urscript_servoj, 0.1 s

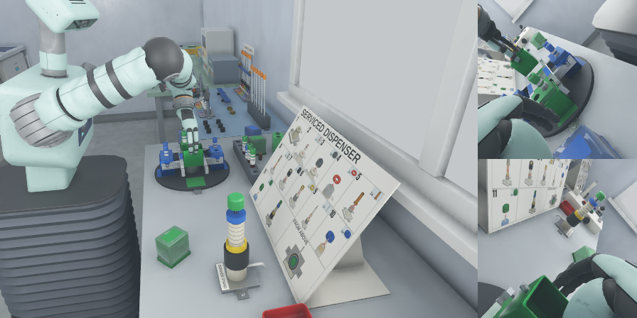R joints 123 36 -100 107 -117 127 -50, 419 -86 126, 0 0 -100, 5 -100 0, 41, tips 12 13 104, 18 66 105, 3 66 105. L joints 43 72 -24 122 128 -87 -9, 403 203 87, 0 0 -100, -7 100 0, 74, tips 12 4 105, 18 -82 106, 3 -82 105. Torso joints 203. Base. Camera 384 -1005 544, 17 88 -45, 98 -19 -1
servoj([2.1540, 0.6327, -1.7481, 1.8682, -2.0397, 2.2209, -0.8761]) # right
rq_move(126) # right
set_thumb([0.012, 0.013, 0.104]) # right
set_index([0.018, 0.066, 0.105]) # right
set_middle([0.003, 0.066, 0.105]) # right
servoj([0.7531, 1.2513, -0.4163, 2.1316, 2.2414, -1.5142, -0.1567]) # left
rq_move(21) # left
set_thumb([0.012, 0.004, 0.105]) # left
set_index([0.018, -0.082, 0.106]) # left
set_middle([0.003, -0.082, 0.105]) # left
set_torso([0.203])
set_base([0.000, 0.000, 0.0000])

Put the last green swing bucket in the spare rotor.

servoj([2.1535, 0.6307, -1.7580, 1.8684, -2.0435, 2.2188, -0.8861]) # right
rq_move(173) # right
set_thumb([0.014, 0.032, 0.101]) # right
set_index([0.017, 0.053, 0.103]) # right
set_middle([0.003, 0.057, 0.103]) # right
rq_move(20) # left
set_thumb([0.012, 0.005, 0.105]) # left
set_index([0.018, -0.083, 0.106]) # left
set_base([0.000, 0.000, -0.0001])
